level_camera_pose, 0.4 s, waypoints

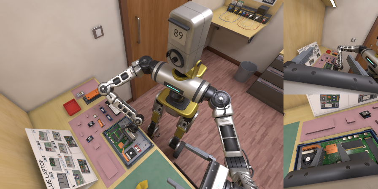R -160 979 327, -57 67 -48, -65 0 76, 43. L 105 490 99, -82 7 57, 58 3 82, 110. Base. Camera 1020, -2 80 60, 100 3 0
R460745332443567452435500576043 L526622275418507557558503582110 B500500500

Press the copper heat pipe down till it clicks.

R458744330444567452435500576043
